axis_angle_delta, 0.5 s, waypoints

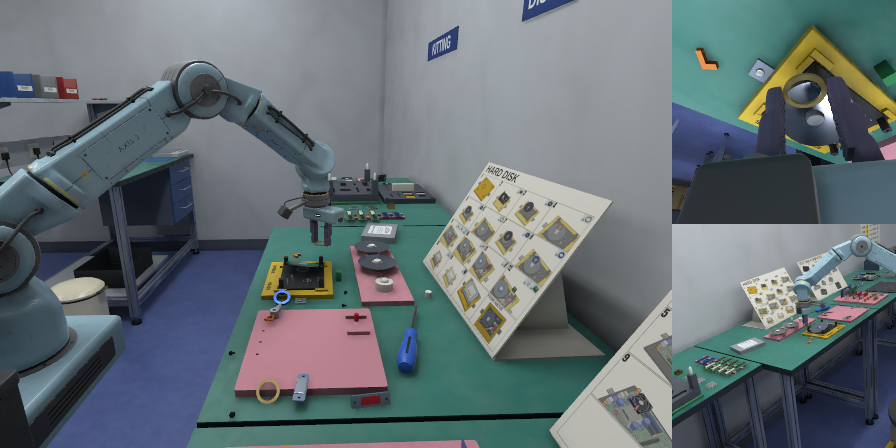R 456 -477 895, 0 0 -100, -65 -76 0, 32. Base. Camera -508 -496 1219, 96 -3 -29, -3 -100 0

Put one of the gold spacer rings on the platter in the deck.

position: -6.5 4.0 -1.6; rotation: 0.54 0.46 -0.71 0.6; gripper: 0.0
base: -0.1 0.0 0.0
